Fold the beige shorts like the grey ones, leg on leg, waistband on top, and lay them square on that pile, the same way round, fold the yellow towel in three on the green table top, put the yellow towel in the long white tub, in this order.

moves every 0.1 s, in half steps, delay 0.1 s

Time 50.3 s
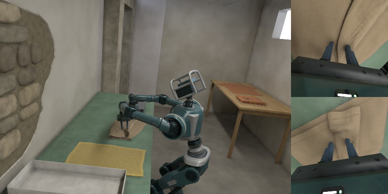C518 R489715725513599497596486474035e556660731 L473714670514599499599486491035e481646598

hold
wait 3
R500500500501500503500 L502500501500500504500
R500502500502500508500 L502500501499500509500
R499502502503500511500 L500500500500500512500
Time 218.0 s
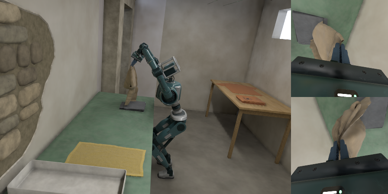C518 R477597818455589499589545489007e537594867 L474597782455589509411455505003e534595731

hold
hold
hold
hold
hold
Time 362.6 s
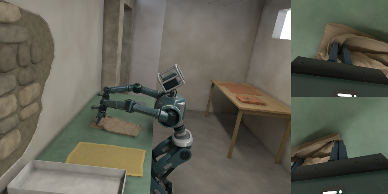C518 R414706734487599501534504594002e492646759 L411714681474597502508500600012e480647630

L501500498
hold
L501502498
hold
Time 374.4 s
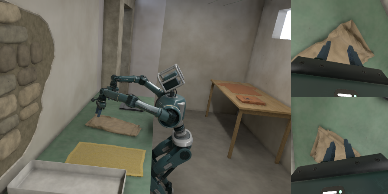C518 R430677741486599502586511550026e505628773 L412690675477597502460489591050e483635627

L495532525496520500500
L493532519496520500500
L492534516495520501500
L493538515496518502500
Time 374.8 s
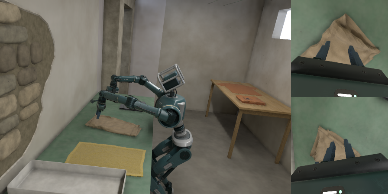C518 R430677741486599502586511550026e505628773 L411697681478597502474492596054e482640633

L496542511496516502503
L495544509496516502500
L492542509496516502500
L491536507496516502500
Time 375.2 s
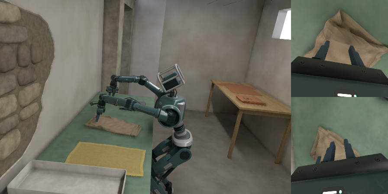C518 R430677741486599502586511550026e505628773 L409705683476597502487495599057e481646636

L491528504496514502500
L490522505498510503500
L487518506499508506500
L484512504498506508497
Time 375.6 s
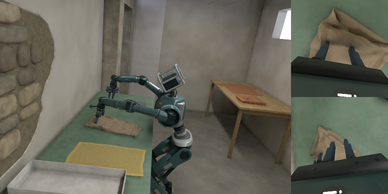C518 R430677741486599502586511550026e505628773 L407712685475597502497497600057e481650639

L480504502499504509509
L476500504501502510500
L475500506502500513500
L473502507502500513500
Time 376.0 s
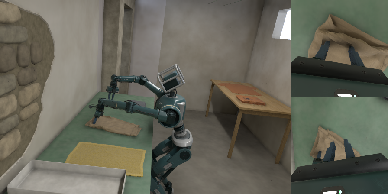C518 R430677741486599502586511550026e505628773 L403713686469595503501497600056e481653641

L471500506500500512500
L474500505500500512500
L476500504500500512500
R500500500 L479500504502500513500
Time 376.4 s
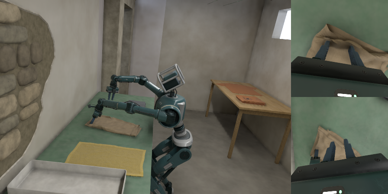C518 R430677741486599502586511550026e505628773 L398713687460592503501497600056e482655645

L484500504503500511500
L488494500502498508500
L494486499501496505500
L496470500501496503500
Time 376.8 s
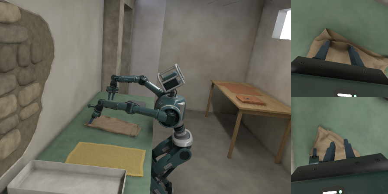C518 R430677741486599502586511550026e505628773 L394713688454589504501496600056e482656645

L498460499502496501500
L500454500503496502500
L499456497504494500500
L503460495507484497500
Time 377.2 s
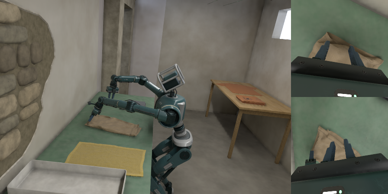C518 R430677741486599502586511550026e505628774 L394706687452588504498494600056e482651643

L507466492508474491500
L515466486510468487500
L526470480513466487500
L534470471513464487500
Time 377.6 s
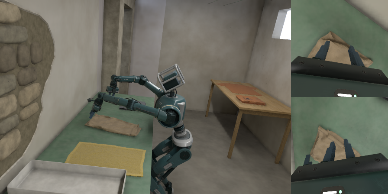C518 R430677741486599502586511550026e505628774 L395698686457590501481489598056e483648646

L541472466513466487500
L550472463513466487500
L556472457514464485500e504446428
L563474454512464484500
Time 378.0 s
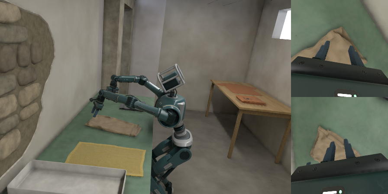C518 R430677741486599502586511550026e505628774 L404691679465594500455483588056e482638633

L568476450511466486500
L572478445513466487500
L570480446513466487500
L546486467508478491500
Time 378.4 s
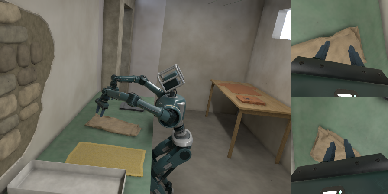C518 R430677741486599502586511550026e505628774 L418686668475597501432482572056e485628615

L516496489
L502502501499500497500
hold
B499500500
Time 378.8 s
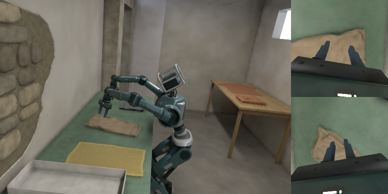C518 R430677741486599502586511550026e505628774 L424684664479598502425483564056e487625609

B492503500
L500500500 B479508499
B464513499
B453516498
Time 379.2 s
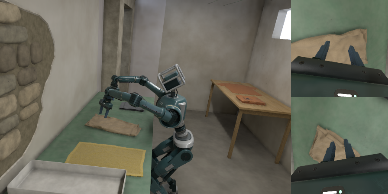C518 R433677739487599502586511550026e508628772 L427685662480598501425484564056e491625607

B447518498
B447518498
B452516498
B463513499
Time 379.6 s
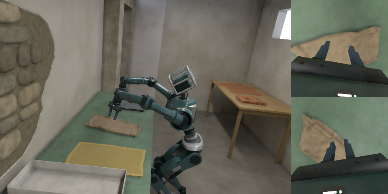C518 R455677731486599502586511549026e530628763 L448684654479598502426483565056e511625599

B476509499
hold
hold
hold
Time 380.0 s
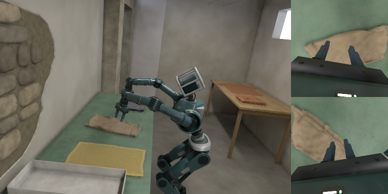C518 R467676726486599502586511549026e541628758 L459684649479598502426483565056e522625594

hold
hold
hold
R501500498500500500504
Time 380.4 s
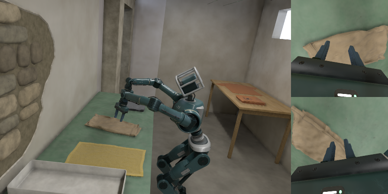C518 R466677726486599502586511549026e540628759 L458684649479598502426483565056e522625594

R507500488500504500500 L508500498501496498500
R514502476498508499508 L516500496501492498500
R518504466497508498500 L519500495504488498500
R520506463497510498506 L523502497504488498500
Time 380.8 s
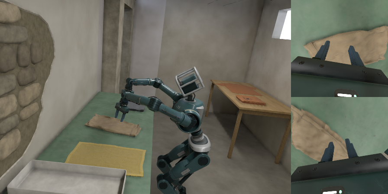C518 R467677724487599502588511547035e541628758 L460684649480598502424483563056e522625593

R523508462498512499500 L526504495503486495500
R525508459497512498507 L527506493503484495503
R527510455497514498500 L527508493505484496500
R528514456497514498508 L528508496505484496500
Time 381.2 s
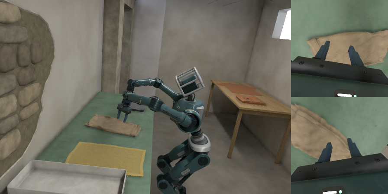C518 R472678716488599501591511539048e541627758 L465685648483598502417484554058e524624590

R531518456496516500500 L531510495503482495500
R529518455494516499508 L533512496503482495500
R532520454495516497500 L533514496506480494500
R532524454497516498508 L533514496506480494500
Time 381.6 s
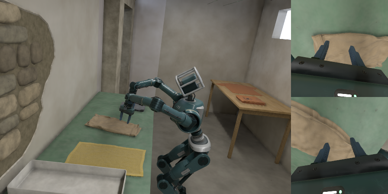C518 R478682706489599499595511528065e540627757 L472687647485599503411485542059e525623586

R533526457497516498500e497494489 L535516496506480494503
R532526458495518497508 L534516497506480494500
R534526460495518497500 L534518497503482495500
R534528460495516497504 L534522497503484495500
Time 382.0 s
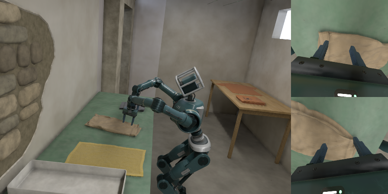C518 R485687696490599498598510515081e539626754 L479690646489599506405488527062e527622582

R534530462497516498500 L536526498502486497500
R534532462497516498500 L538530499501488498500
R536534463497514498500 L536534498501490498500
R537536466498512499500 L532536498502490497500
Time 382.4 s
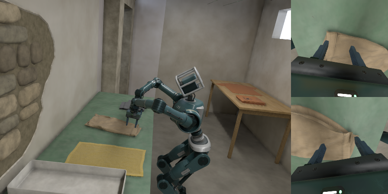C518 R492693688491600496600509503085e538626752 L487696645490599506402490517062e528622579

R535540469498512499500 L523536500501490498500
R529540475499510497500 L514536499501490498500e497502505
R517540487499508497500 L507536500
R507540492498506499500e492508490 L502534501
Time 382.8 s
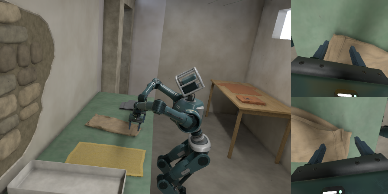C518 R499701681492600496599508494085e536628749 L492704645492599506401491509062e528623578

R502540497 L500532500
R500538500500502500500 L500530500
R499536502 L500528500
R500530500 L500524500
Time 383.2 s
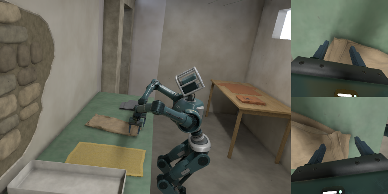C518 R500710680492600495599507491085e534630747 L492711645492599506401491508062e526625579

R500518500
L500504500
hold
hold
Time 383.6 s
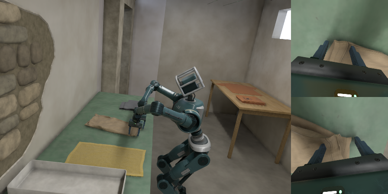C518 R500714680492600496599507490085e533632747 L492714645492599506401491509062e525627580

hold
hold
L497500501
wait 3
R500502500 L500502500
R498508499 L502506501
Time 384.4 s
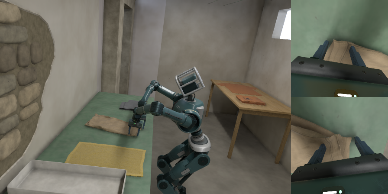C518 R500714680492600495599507490085e533632747 L492714645492599506401491509062e525627580

R498510499 L502508501
R498510499 L502510501
R500508500 L502508501
hold
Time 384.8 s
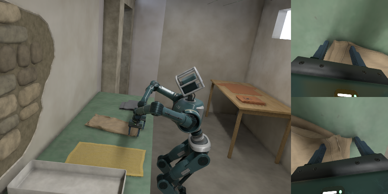C518 R500716680492600495599507490085e532633746 L492715645492599506401491509062e525628580

R500502500 L500502500
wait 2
R503502499500500500494
R505502499500500500489
R507502500
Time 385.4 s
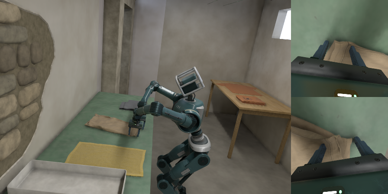C518 R500716680493600495599507490083e532633746 L492716646492599506401491509062e524628580

R505502499499500502494
R507502500
R505502499500500500494
R507504500
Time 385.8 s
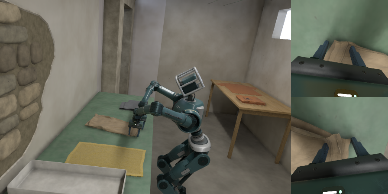C518 R502716680492600495599508490068e533633747 L492716646492599506401491509062e524628580

R507502500500500500494
R510502499
R507502500
hold
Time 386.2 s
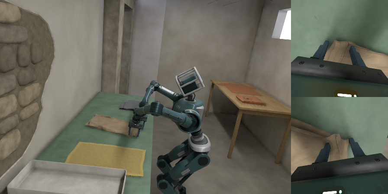C518 R503716680492600495599508491057e533633747 L492716646492599506401491509062e524628580

hold
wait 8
R500504500500500500495 L497502501500500500494
R496504500502500501490 L493502500499500502488
R493504500 L490502501
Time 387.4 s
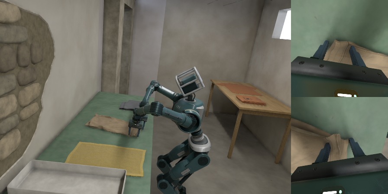C518 R504716680492600495599508491053e533632747 L492716646492599506401491509060e524628581

R492502502501500503493 L493502500499500502493
R490502501 L493502500501500503500
R493504500499500502494 L493502500501500503493
R493504500501500503500 L490502501501500503500
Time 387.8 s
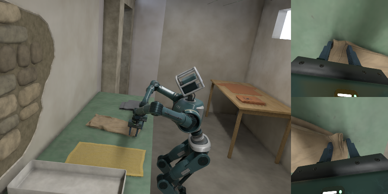C518 R502716680490599496599510491040e533632746 L491716646490599506401490509044e524628581

R493504500501500503494 L491502499501500503494
R493504500501500503500 L491502499501500505500
R493504500500500504494 L493502500501500505494
R492504502500500504500 L490502501500498507500
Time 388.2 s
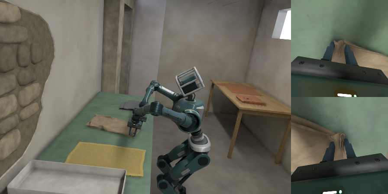C518 R501716680488599496599512490029e533632746 L489716646487599506401487509031e524628581

R493504500500500504494 L490502501499498506493
R490504501501500505500 L490502501500500504500
R493504500501500505493 L493502500502500501493
R492504502 L491502499500500500500
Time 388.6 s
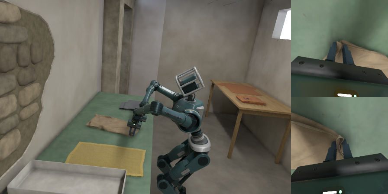C518 R499716680484599496598516491018e533632746 L488716646483598506402483508019e524627582

R493504503500500500495 L493502500500500500495
R492504502 L491504499
R492506502 L491506499
hold
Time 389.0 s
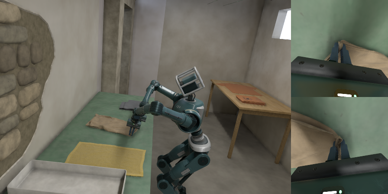C518 R498716680482598496598518490009e533632746 L486715646483598507402482508009e524627582

hold
R496504502500500500495
R496506502500500500495
hold
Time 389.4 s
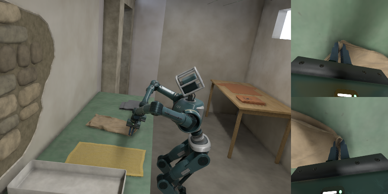C518 R498716680482598496598518490007e533632746 L486715646483598507402482508009e524628582

hold
R499506502
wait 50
R498504503
R503496507503500499500 L503498502
R507488511 L513488505
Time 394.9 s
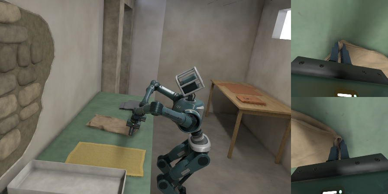C518 R498716680482598496598518490007e533632746 L486715646483598507402482508009e524628582

R511480513502500501500 L518478509499500502500
R514472515501500503500 L522472511500500504500
R517468515e520472514 L526470511500498504500
R519466516501502503500e520472514 L528468512
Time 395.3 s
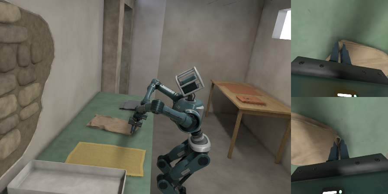C518 R500711683480598497598519491007e535629749 L490710648481598507402481508008e526624582

R521464515e522474518 L530466513501500503500
R525464517501500503500e523478521 L533464515
R526464518 L536464514499500502500
R529460517501500503500 L537462515499500502500
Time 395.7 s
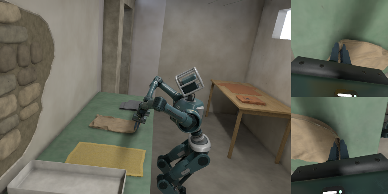C518 R505703686478598497597521490007e540623753 L497703651479598507403479508008e529619582

R532460517501500503500 L539462516501500503500
R535460516 L543462514e524464507
R537462513 L544462512e536446517
R538460511 L544462512499500502500e545440522
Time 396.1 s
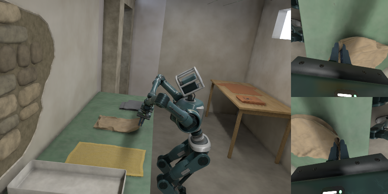C518 R512695690477597497597523490007e546619758 L505695654478597507403477508008e533613583

R539462509 L545462511500500500500e542452516
R539464509501500498500 L547464507500500496500e535466504
R540464508500500496500 L547464507e529474499
R542464509500500496500 L547464507500500496500e529478499
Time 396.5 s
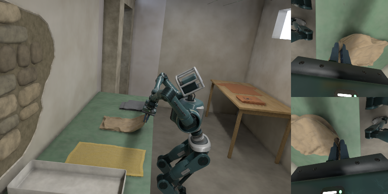C518 R520686691478597498597522490007e552615762 L515687656479597507403478507008e542602586

R543466507500500496500 L547464507500500496500e529478499
R544466505500500496500 L547466507500500496500e529480499
R544468505500500496500 L545466506499500495500e529480499
R542470504500500496500 L546468504e529482499
